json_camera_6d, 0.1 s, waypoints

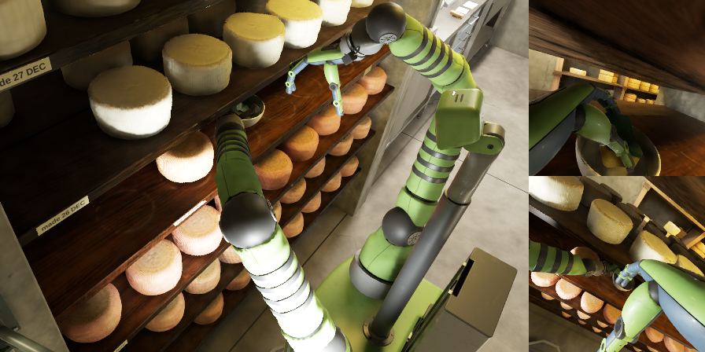R 121 -183 1060, -10 71 69, -80 -48 37, 118, tips 15 -28 141, 23 110 144, 6 110 144. L -75 -228 1363, 30 -15 94, 63 77 -8, 78, tips 15 7 143, 23 -84 144, 6 -88 144. Camera 2121, 10 -71 -69
{"right": {"position": [0.121, -0.183, 1.060], "rotation": [-0.598, 0.514, -0.615, -0.795, -0.476, 0.375], "gripper": 0.118, "thumb": [0.015, -0.028, 0.141], "index": [0.023, 0.110, 0.144], "middle": [0.006, 0.110, 0.144]}, "left": {"position": [-0.075, -0.228, 1.363], "rotation": [0.716, -0.617, -0.327, 0.631, 0.772, -0.077], "gripper": 0.078, "thumb": [0.015, 0.007, 0.143], "index": [0.023, -0.084, 0.144], "middle": [0.006, -0.088, 0.144]}}

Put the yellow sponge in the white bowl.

{"right": {"position": [0.120, -0.183, 1.060], "rotation": [-0.598, 0.514, -0.614, -0.795, -0.477, 0.375], "gripper": 0.118, "thumb": [0.015, -0.028, 0.141], "index": [0.023, 0.110, 0.144], "middle": [0.006, 0.110, 0.144]}, "left": {"position": [-0.076, -0.220, 1.370], "rotation": [0.701, -0.636, -0.322, 0.643, 0.760, -0.099], "gripper": 0.063, "thumb": [0.015, 0.006, 0.144], "index": [0.023, -0.082, 0.144], "middle": [0.006, -0.084, 0.143]}}
